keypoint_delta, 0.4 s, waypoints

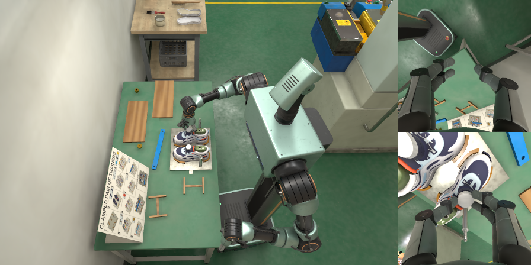R -35 1327 882, 1 100 0, -75 0 66, 24, tips 0 -21 146, 12 20 146, -12 20 146. L 150 1291 241, 0 100 0, -59 0 -81, 36, tips 0 27 146, 12 -26 147, -12 -26 146. Base. Camera 2323, 2 84 54, 100 -2 0

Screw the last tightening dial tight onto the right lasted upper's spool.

R499501500461499500533499499t500507498i500496498m500496499 L500500500496500496502500503t500500500i500499500m500499500 B500499500
